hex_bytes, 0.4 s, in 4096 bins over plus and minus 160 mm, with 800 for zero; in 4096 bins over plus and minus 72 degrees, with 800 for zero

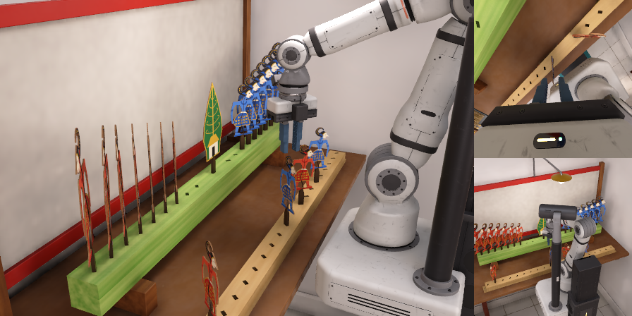R 129 414 1091, 0 100 -1, 90 0 43, 22. Base. Camera 1468, 0 38 93, 100 0 0

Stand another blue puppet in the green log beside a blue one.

7F97F88B0800800800CD4800800800
